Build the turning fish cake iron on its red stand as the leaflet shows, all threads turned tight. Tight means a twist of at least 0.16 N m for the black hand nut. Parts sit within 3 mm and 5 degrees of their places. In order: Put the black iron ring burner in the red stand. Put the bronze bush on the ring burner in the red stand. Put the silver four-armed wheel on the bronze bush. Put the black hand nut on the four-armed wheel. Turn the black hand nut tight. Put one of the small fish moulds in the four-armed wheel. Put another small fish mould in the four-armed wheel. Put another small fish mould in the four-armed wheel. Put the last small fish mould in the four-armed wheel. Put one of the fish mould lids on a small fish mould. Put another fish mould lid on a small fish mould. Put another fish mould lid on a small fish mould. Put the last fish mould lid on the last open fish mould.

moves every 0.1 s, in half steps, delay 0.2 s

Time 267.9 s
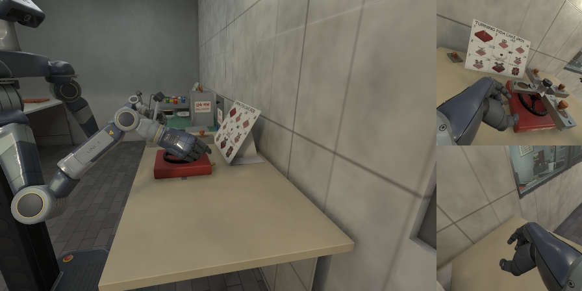C519 R489558413555557561574499433023t515521625i515574626m506544574r490540566l479539560e388579368 L422568535528554421406501467022t515479624i515427625m506457574r490460566l479461560e350589517

R497458499e500458500 L497460499e499458498
R499468498e501466502 L497468499e499468498
R499484498e501484502 L497484499e499484498
hold
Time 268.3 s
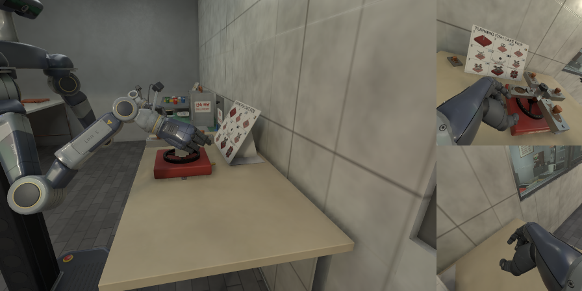C519 R489550413555557561574499433023t515521625i515574626m506544574r490540566l479539560e388571368 L422560535528554421406501467022t515479624i515427625m506457574r490460566l479461560e349581517

hold
hold
hold
hold
B498504495
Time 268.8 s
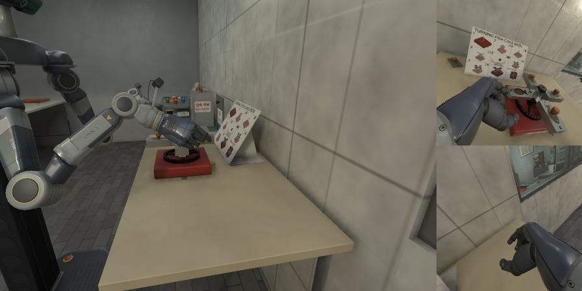C519 R489549413555557561574499433023t515521625i515574626m506544574r490540566l479539560e388569368 L422559535528554421406501467022t515479624i515427625m506457574r490460566l479461560e349579517

B495512487
B492521476
R494496506500500500500 B489530467
B486538458
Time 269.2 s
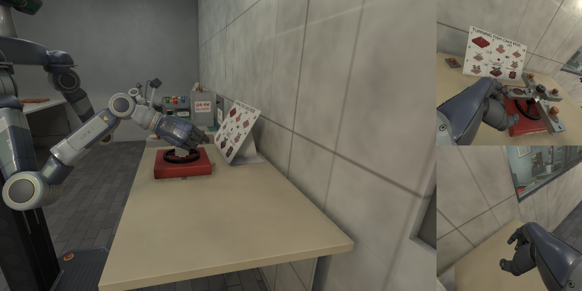C519 R486549411557557559573500431023t515521625i515574626m506544574r490540566l479539560e385569369 L423558535526554420405501470022t515479624i515427625m506457574r490460566l479461560e349579518

B484546450
B482552442
B481557437
B480560433
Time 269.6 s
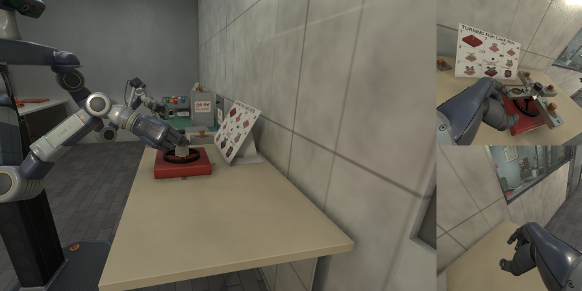C519 R471549405564557551563500422023t515521625i515574626m506544574r490540566l479539560e367569376 L425558537515554417401501483022t515479624i515427625m506457574r490460566l479461560e350579529

B479563430
R499498503 B479565428
B479565428
B479563430
